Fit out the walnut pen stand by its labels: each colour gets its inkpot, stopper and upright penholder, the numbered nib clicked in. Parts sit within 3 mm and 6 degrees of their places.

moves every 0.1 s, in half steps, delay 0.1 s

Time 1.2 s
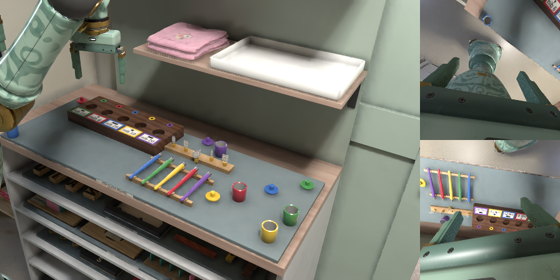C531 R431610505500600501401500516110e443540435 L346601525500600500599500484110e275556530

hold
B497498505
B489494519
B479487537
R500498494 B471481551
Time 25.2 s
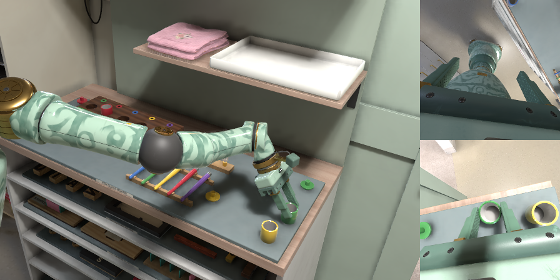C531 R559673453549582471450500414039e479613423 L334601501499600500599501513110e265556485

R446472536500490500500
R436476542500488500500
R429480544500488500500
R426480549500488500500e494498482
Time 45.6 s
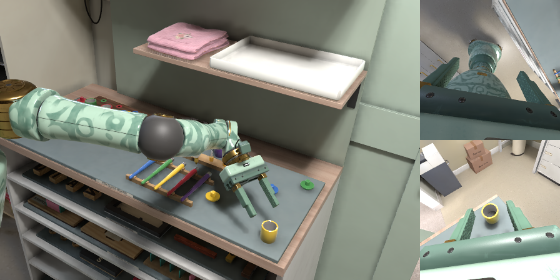C531 R543665436541555427413499450061e480605424 L334601501499600500599500513110e265556484

R511504490500504500500
hold
hold
hold
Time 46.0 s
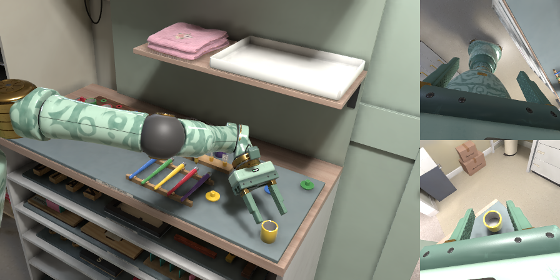C531 R544665435540555427412499452061e481605425 L334601501499600500599501513110e265556484

hold
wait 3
R500514500
R501530502
R501536502
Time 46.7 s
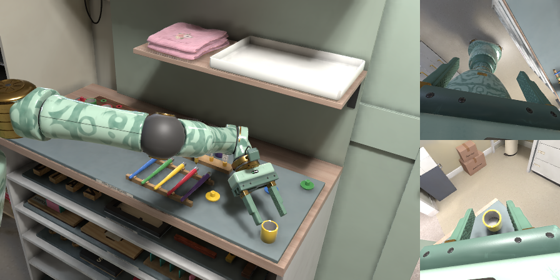C531 R544669435540555426412499452061e481605427 L334601501499600500599501513110e265556484

R501536502
R500530500
R500522500e499510512
R500512500
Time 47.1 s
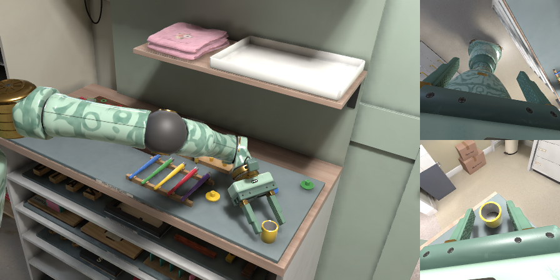C531 R545675435540554426412499452061e481607431 L334601501499600500599501513110e265556484

hold
R498500500
hold
R499500498500502500460
R500498498500502500460
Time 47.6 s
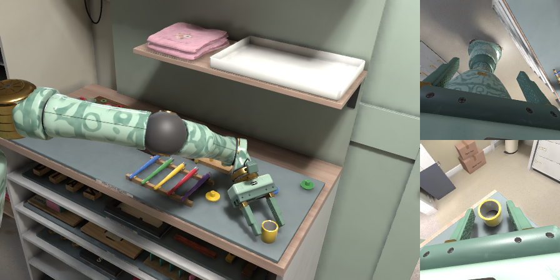C531 R544676436540555427412499452059e481607432 L334601501499600500599501513110e265556484

R500498500500500500460
R500498500500500500490
R500500500500500500490
R500500500500500500490
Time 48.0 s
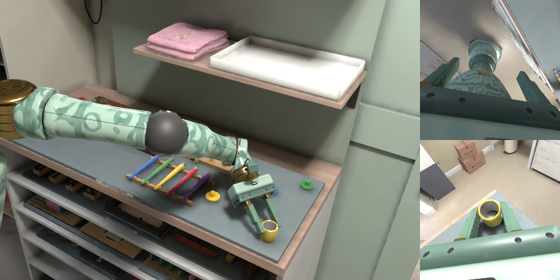C531 R545676436540555426412499452039e481607432 L334601501499600500599501513110e265556484

hold
hold
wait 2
R492480508500496500500
R483462520500490500500
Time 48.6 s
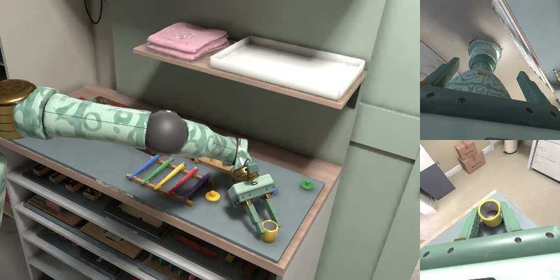C531 R544675436540555427413499451039e481607431 L334601501499600500599501513110e265556484

R464460545500480500500
R448468567500472500500
R440476582500466500500e498494485
R437478587500462500500e499498496
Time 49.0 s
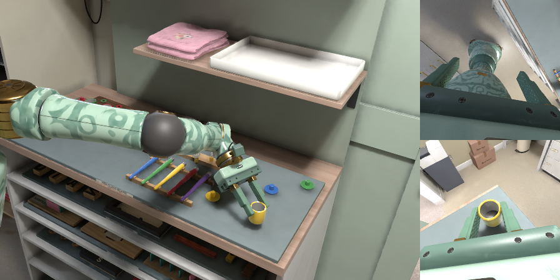C531 R535668449554555436424499435039e481604425 L334601501499600500599501513110e265556484

R434480589500462500500e502494509
R432480588500462500500e503492519
R432480590500462500500e504496526
R432480588500462500500e503500528
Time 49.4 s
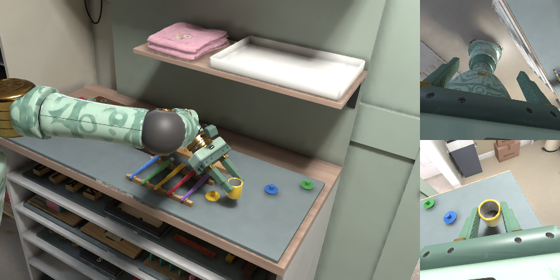C531 R521663468569555453445500417039e481603428 L334601501499600500599501513110e265555485

R432482588500462500500e503500536
R432482588500462500500e504498542
R432482588500462500500e502498548
R432482588500462500500e502500550
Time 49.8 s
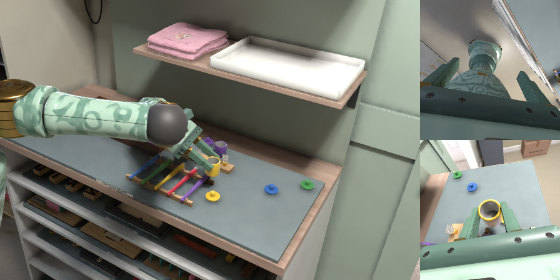C531 R507659486580555474470499405039e482603437 L334601501499600500599501513110e265555484

R431486586500462500500
R431488586500462500500
R431490586500462500500
R432490584500462500500
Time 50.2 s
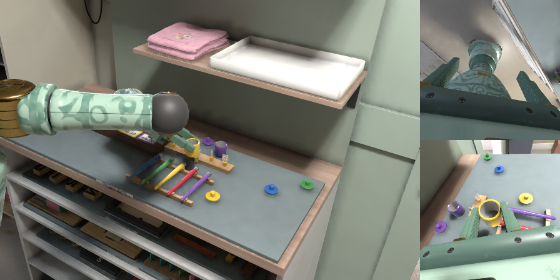C531 R492657505584554497497499400039e481603449 L334601501499600500599501513110e265556484

R430494583500462500500
R428498583500462500500
R428502583502462500500
R428502583502462500500
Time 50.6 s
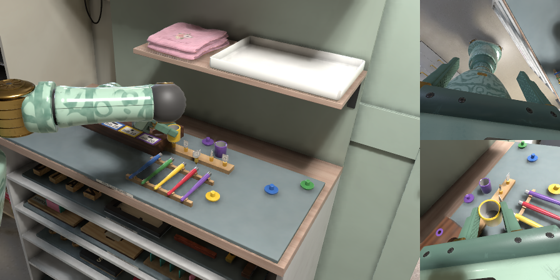C531 R477657523582554520525499403039e478603462 L334601501499600500599501513110e265556484

R430502581500462500500
R430504581500462500500e478494556
R431506579500462500500e477496552
R433506578500464500500e476502548
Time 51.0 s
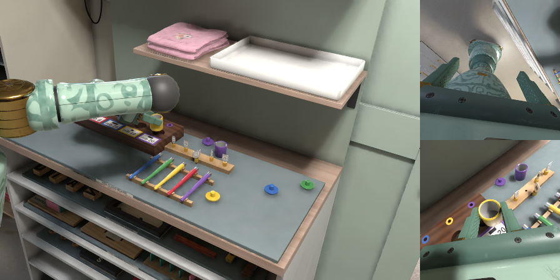C531 R463658541573554542550499414039e473603474 L334601501499600500599501513110e265556484

R437510569500466502500e478504540
R446512561502470500500e482502532
R462516544502478500500
R477516527500486500500
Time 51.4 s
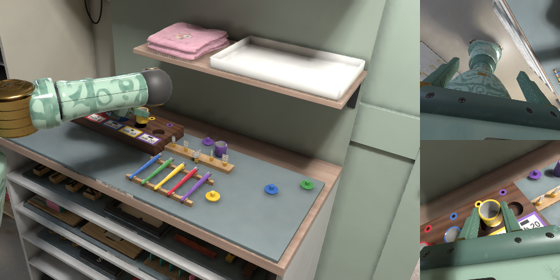C531 R451661555562554557568499427039e469604482 L334601501499600500599501513110e265556484

R491510510
hold
hold
hold
hold
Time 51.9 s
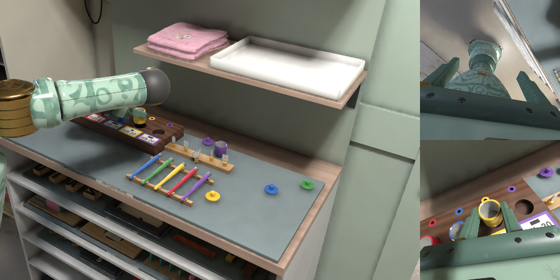C531 R450662555561554558569499428039e468604483 L334601501499600500599501513110e265556484

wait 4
R500508500
R502516500
R500518500
R500516498
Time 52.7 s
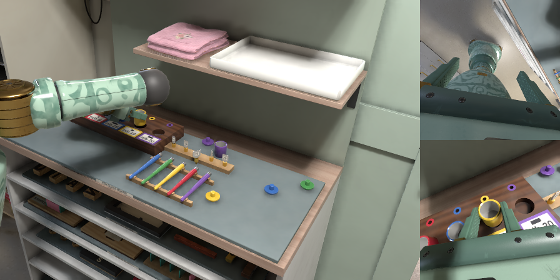C531 R450665556561554558569499428039e468605483 L334601501499600500599501513110e265556484

R500514498
R500512498
hold
R499502498
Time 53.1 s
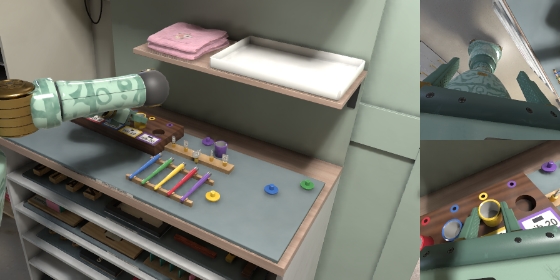C531 R450667556561554558569499428039e467606484 L334601501499600500599501513110e265556484

hold
hold
R499506498500500502500
R499512498
R499514498
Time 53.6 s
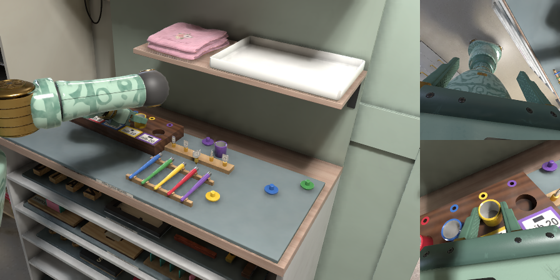C531 R450669556561554558569500428039e467607484 L334601501499600500599501513110e265556484

R499510498
hold
hold
hold
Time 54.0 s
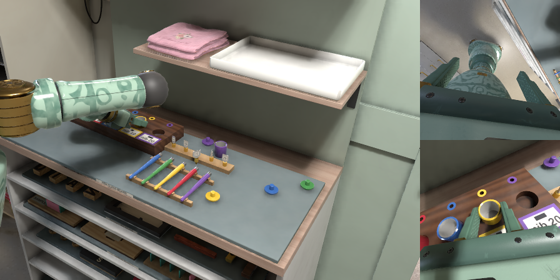C531 R450670556561554558569500428039e467607484 L334601501499600500599501513110e265556484

R499500498500500500521
hold
R499498498
hold
R500498500
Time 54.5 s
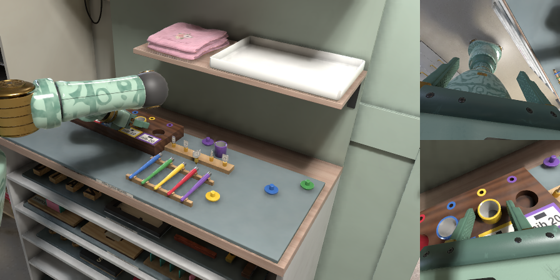C531 R450670555561554558569499428060e467607484 L334601501499600500599501513110e265556484

hold
R500488500
R500468498
R514454493
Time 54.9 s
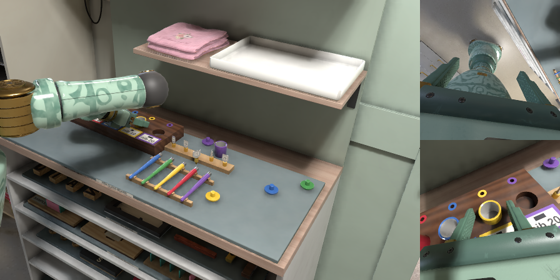C531 R450667556561554558569500428060e468606484 L334601501499600500599501513110e265556484

R534452486
R558464475497500503500
R581486467495500505500
R594498462495500505500
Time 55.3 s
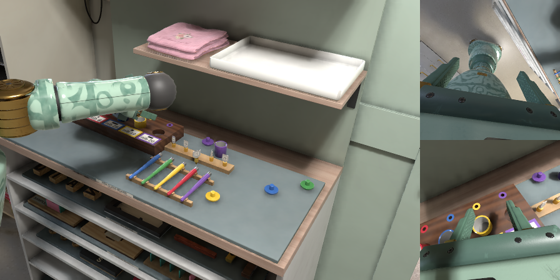C531 R464661550559557557569499428060e475604471 L334601501499600500599500513110e265556484

R597504460497500505500
R597504460497500503500
R598504463495500503500
R598504463495500505500
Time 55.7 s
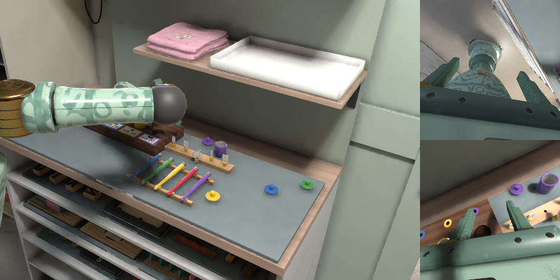C531 R482661543558560555569500428060e481603452 L334601501499600500599500513110e265556484

R598504463495500505500e507500432
R598504463495502505500e505502437
R596504464495502505500e503502447
R590504469497500505500e501498457
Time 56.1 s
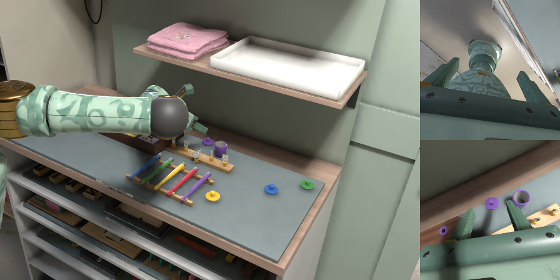C531 R503662535555565553569500428060e482603439 L334601501500600500599500513110e265556484

R579506472497500503500e500498469
R559510478498500501500e500500484
R536516486498500501500
R518514492
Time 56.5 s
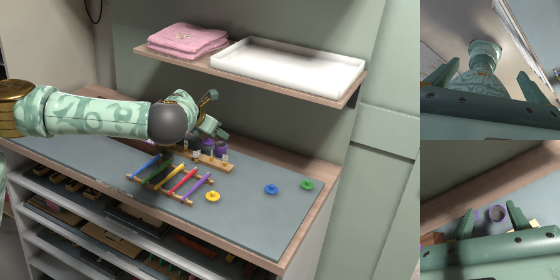C531 R517665530554567552569500428060e482603435 L334601501499600500599501513110e265556484

hold
hold
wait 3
R498500501
hold
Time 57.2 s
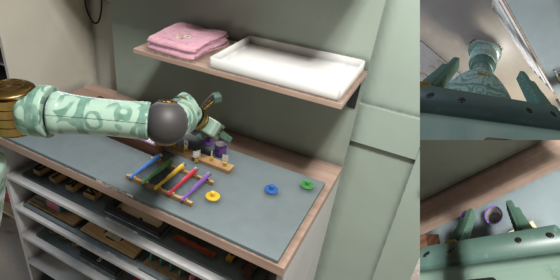C531 R517666530554567552569500428060e482603435 L334601501499600500599501513110e265556484

hold
hold
R502520499
R507540498
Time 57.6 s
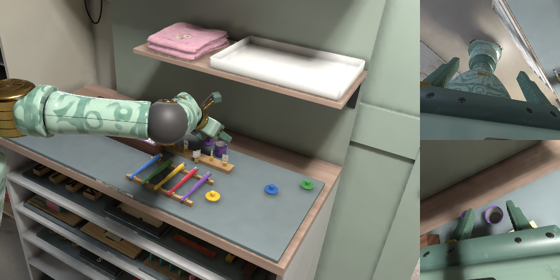C531 R517669530554567551569500428060e482603436 L334601501499600500599501513110e265556484

R505546497
R500538498
R500520498
hold
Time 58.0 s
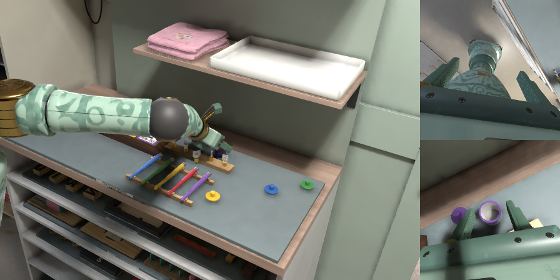C531 R518675530554567552569500428060e482603440 L334601501499600500599501513110e265556484

hold
hold
R498500500500500500460
R498500500500500500460
R500498500500500500460
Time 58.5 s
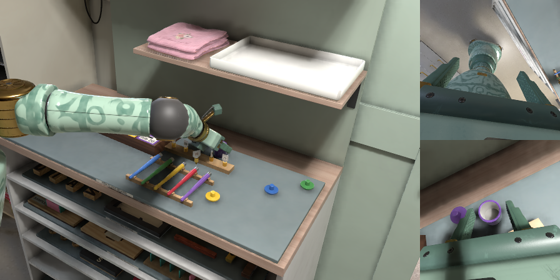C531 R518675530554567551569500428039e482603440 L334601501499600500599501513110e265556484

R500498500500500500490
R500498500500500500490
R500500498500500500490
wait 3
R498498500
hold
hold
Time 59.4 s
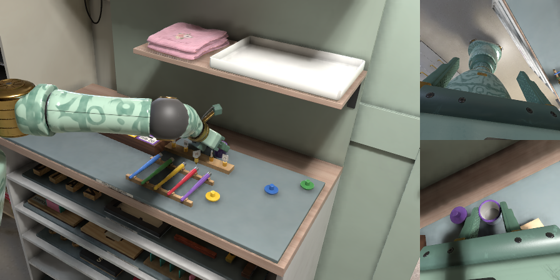C531 R518675530554567551569500428039e482603440 L334601501499600500599501513110e265556484

hold
R495478503
R483458508500498500500
R457450522502496499500
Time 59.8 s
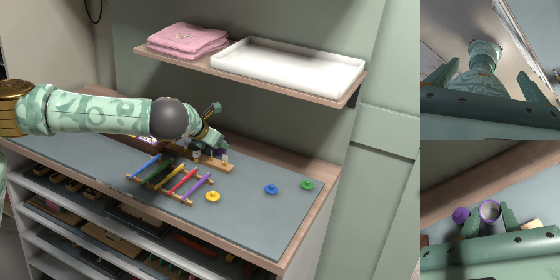C531 R515670531553567552570500428039e482602438 L334601501499600500599501513110e265556484

R432454534503494497500e502504507
R416460541503494497500e499506520
R411466542503496497500e499504531
R406474536
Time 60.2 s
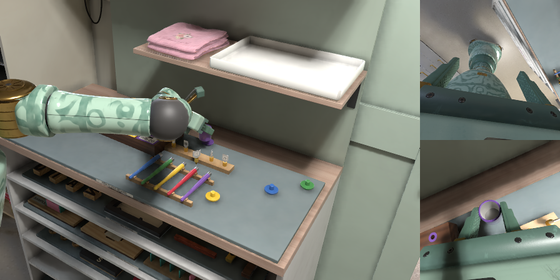C531 R500663539553565555572500431039e482603442 L334601501499600500599501513110e265556484

R404482529
R402492523
R402498519500502502500
R413504511497504503500
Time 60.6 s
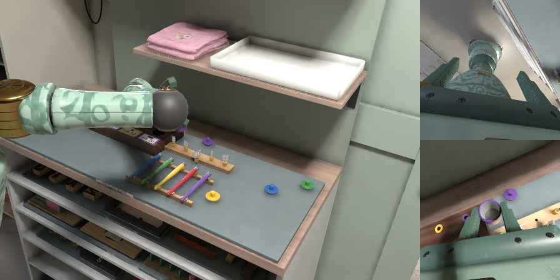C531 R479661544553565554572500430039e480603453 L334601501499600500599501513110e265556484

R426506506497506503500
R446506503
R465504501498504501500
R483502502
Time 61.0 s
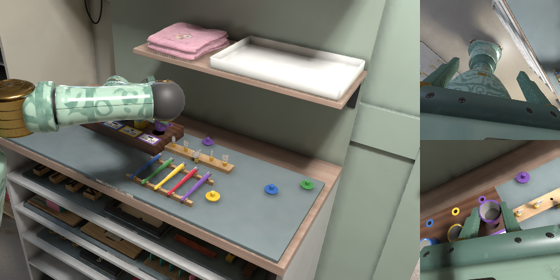C531 R467662545554567551569500428039e478603462 L334601501499600500599501513110e265556484

R496500501500500500500
hold
hold
R499508498
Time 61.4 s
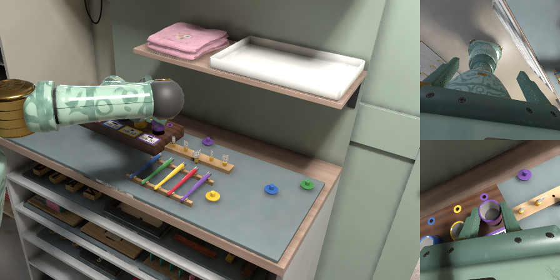C531 R467662546554567551569499428039e478603463 L334601501499600500599501513110e265556484

R496516499
R498518500
R500516500
R500514498
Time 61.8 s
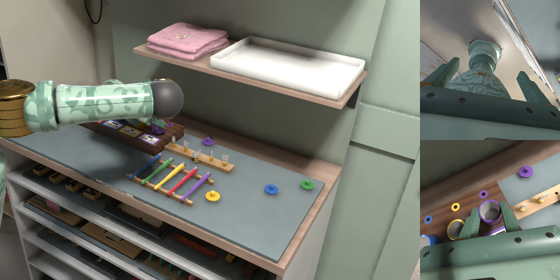C531 R466666546554567551569499428039e477604464 L334601501499600500599501513110e265556484

R500512498
hold
hold
hold
